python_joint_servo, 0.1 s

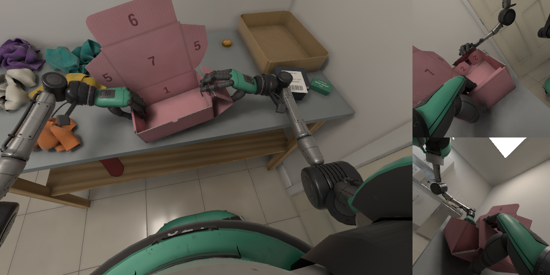R joints 25 19 -1 75 110 -88 -86, 494 -127 880, 8 81 -58, 6 58 82, 96, tips 14 -16 122, 21 105 125, 4 103 125, -12 104 122, -28 102 104. L joints 39 30 -27 74 95 -81 -79, 512 132 816, -1 -35 -94, 0 94 -35, 4, tips 15 -38 122, 19 -58 124, 4 -57 123, -12 -56 120, -27 -59 108. Torso joints 250. Base. Camera 121 -15 1286, 49 -12 -86, -20 -98 2
right.servo_j([0.439, 0.327, -0.016, 1.306, 1.913, -1.539, -1.510])
right.gripper.move(0.096)
right.move_thumb(0.014, -0.016, 0.122)
right.move_index(0.021, 0.105, 0.125)
right.move_middle(0.004, 0.103, 0.125)
right.move_ring(-0.012, 0.104, 0.122)
right.move_little(-0.028, 0.102, 0.104)
left.servo_j([0.684, 0.531, -0.476, 1.285, 1.657, -1.410, -1.384])
left.gripper.move(0.004)
left.move_thumb(0.015, -0.038, 0.122)
left.move_index(0.019, -0.058, 0.124)
left.move_middle(0.004, -0.057, 0.123)
left.move_ring(-0.012, -0.056, 0.120)
left.move_little(-0.027, -0.059, 0.108)
torso.move(0.250)
base.move(0.000, 0.000, 0.000)

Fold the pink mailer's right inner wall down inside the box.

right.servo_j([0.520, 0.287, -0.073, 1.190, 1.915, -1.599, -1.550])
right.gripper.move(0.089)
right.move_thumb(0.015, -0.006, 0.125)
right.move_index(0.021, 0.103, 0.125)
right.move_little(-0.028, 0.101, 0.104)
left.servo_j([0.684, 0.523, -0.479, 1.283, 1.662, -1.408, -1.385])
left.gripper.move(0.000)
left.move_thumb(0.018, -0.068, 0.106)
left.move_index(0.020, -0.041, 0.116)
left.move_middle(0.004, -0.053, 0.121)
left.move_ring(-0.012, -0.054, 0.120)
left.move_little(-0.028, -0.060, 0.109)
